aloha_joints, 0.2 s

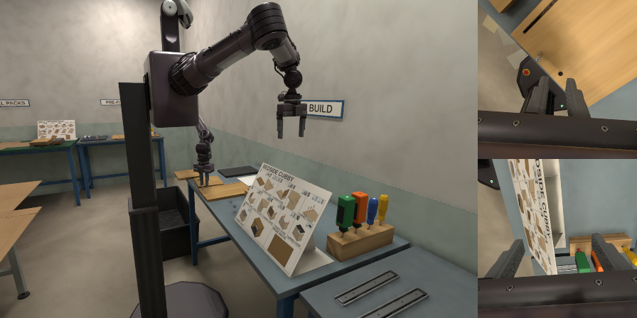R joints 130 56 -127 112 -80 18 50, 445 -282 415, 0 -1 -100, 100 0 0, 90. L joints 61 58 -122 116 -40 -36 0, 235 235 75, 0 -1 -100, 70 -72 0, 22. Torso joints 926. Base. Camera -140 -1063 556, 40 88 -24, 91 -42 0
[1.062, 1.020, -2.127, 2.030, -0.702, -0.629, -0.006, 0.20, 2.273, 0.981, -2.214, 1.952, -1.401, 0.321, 0.876, 0.82, 0.926, 0.000, 0.000, 0.000]

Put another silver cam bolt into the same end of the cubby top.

[1.062, 1.012, -2.124, 2.031, -0.710, -0.633, 0.004, 0.20, 2.274, 0.990, -2.218, 1.949, -1.402, 0.320, 0.867, 0.82, 0.926, 0.000, 0.001, 0.000]
